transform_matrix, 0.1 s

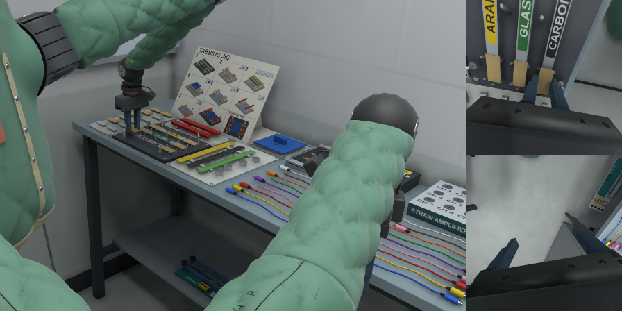R 721 -6 1072, 0 0 -100, 0 100 0, 110. L 1 938 862, 0 0 -100, -54 -84 0, 24. Base. Camera 636 -672 1500, -15 91 -39, 98 19 5
right matrix: -1.000 0.000 -0.002 0.721 0.000 1.000 0.000 -0.006 0.002 0.000 -1.000 1.072; gripper: 0.110
left matrix: 0.841 -0.541 0.002 0.001 -0.541 -0.841 0.001 0.938 0.001 -0.002 -1.000 0.862; gripper: 0.024
base: 0.000 0.000 0.000

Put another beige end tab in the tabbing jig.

left matrix: 0.841 -0.542 0.002 0.001 -0.542 -0.841 0.002 0.939 0.001 -0.003 -1.000 0.853; gripper: 0.018
